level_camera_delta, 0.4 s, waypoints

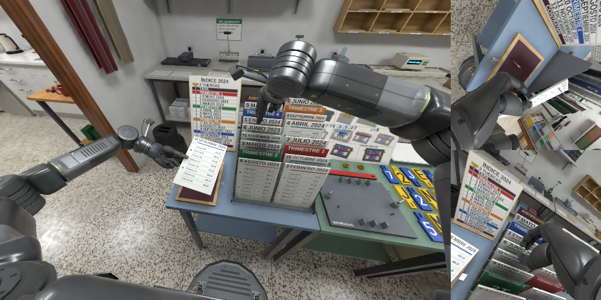R 112 274 423, -8 99 12, 23 -10 97, 14, tips 15 32 124, 24 61 125, 7 62 126, -10 40 66, -21 39 60. L -156 448 400, 96 -5 -29, -11 -97 -22, 0, tips 15 -39 125, 24 -53 125, 6 -54 125, -11 -43 56, -22 -42 51. Base. Head 8 45. Camera 600, 0 71 70, 100 0 0

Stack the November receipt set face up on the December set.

R523550506524494484501t500500500i500500501r500500499l500500500 L482563508471485502501t504482493i497509497m500507497r500500500l500500500 B500500500
